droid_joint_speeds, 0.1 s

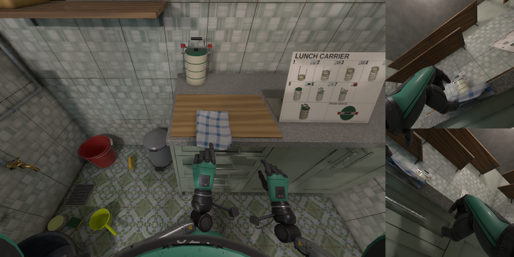R joints -25 47 -29 98 -114 -59 150, 377 -291 841, 90 0 -44, 44 -1 90, 24, tips 15 20 124, 15 74 125, 7 43 74, -10 41 66, -21 39 60. L joints 6 13 -67 89 -114 -68 117, 396 -67 932, 97 -13 -22, -22 0 -97, 33, tips 15 -14 125, 15 -80 125, 6 -44 74, -10 -40 66, -21 -39 60. Torso joints 334. Base. Head 0 45. Camera 100 0 1389, 67 0 -74, 0 -100 0

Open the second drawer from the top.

[0.00, 0.00, 0.00, 0.00, 0.00, 0.00, 0.00, 0.74, 0.000, 0.000, 0.000, 0.000, 0.000, 0.000, 0.000, 0.000, 0.000, 0.000, 0.000, 0.000, 0.000, 0.000, 0.000, 0.10, -0.37, -0.07, -0.67, -0.13, -0.31, 0.21, 0.62, 0.000, 0.000, 0.000, 0.000, 0.000, 0.000, 0.000, 0.000, 0.000, 0.000, 0.000, 0.000, 0.000, 0.000, 0.000, 0.000, 0.000, 0.000, 0.00, 0.00, 0.00]
